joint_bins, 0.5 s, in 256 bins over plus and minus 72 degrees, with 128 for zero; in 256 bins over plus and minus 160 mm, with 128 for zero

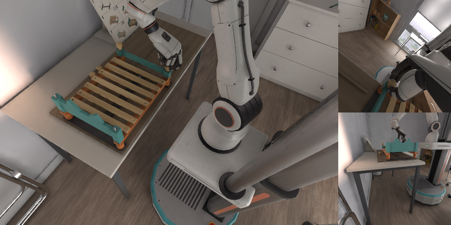R joints 17 24 107 -47 100 129, 431 -197 939, 1 -1 -100, -98 -19 0, 23, tips 20 43 177, 34 87 178, 9 87 177, -14 57 83, -30 58 75. Torso joints 542. Base. Camera 81 421 1617, 24 -48 -84, -83 -55 8

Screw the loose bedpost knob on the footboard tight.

140 134 118 146 139 152 48 126 115 131 129 134 129 128 133 130 128 127 129 127 128 129 128 128 128 128
